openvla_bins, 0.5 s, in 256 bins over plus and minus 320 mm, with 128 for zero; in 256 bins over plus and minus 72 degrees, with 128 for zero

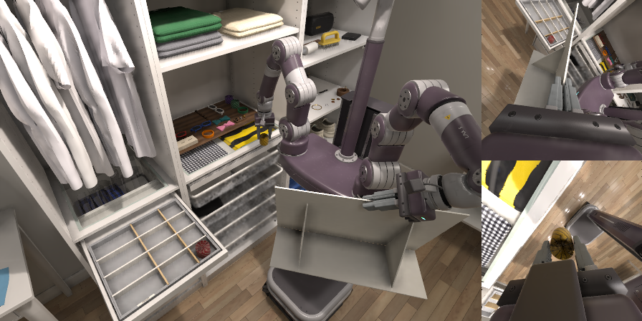R 119 -125 1420, 4 76 65, 100 -3 -2, 45. L 303 99 653, -61 26 75, 16 -88 44, 7. Base. Camera 959, -4 -78 -63

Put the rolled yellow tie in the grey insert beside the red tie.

93 160 98 126 106 109 113 128 128 128 128 128 128 0 128 128 128
